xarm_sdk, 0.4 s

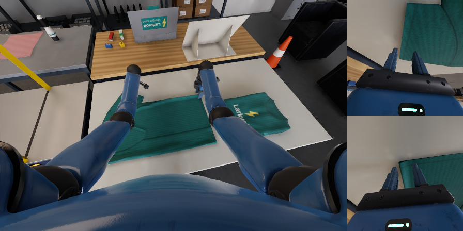R 680 -173 33, 0 0 -100, -98 -21 0, 40. L 700 297 37, 15 36 -92, -92 38 0, 40. Base. Head 0 60. Camera 97 0 746, 50 0 -87, 0 -100 0
right.set_servo_cartesian([680.4, -172.6, 33.5, -179.8, 0.2, -77.8])
right.set_gripper_position(361)
left.set_servo_cartesian([699.7, 297.2, 36.6, 179.8, 23.0, -112.6])
left.set_gripper_position(360)
base.move(0.0, 0.0, 0.0)
head.move(0.1, 59.9)

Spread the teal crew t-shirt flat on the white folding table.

right.set_servo_cartesian([682.8, -171.7, 12.6, -179.9, -0.1, -77.8])
left.set_servo_cartesian([701.3, 299.0, 15.6, 180.3, 23.1, -113.0])
base.move(0.1, 0.0, 0.0)
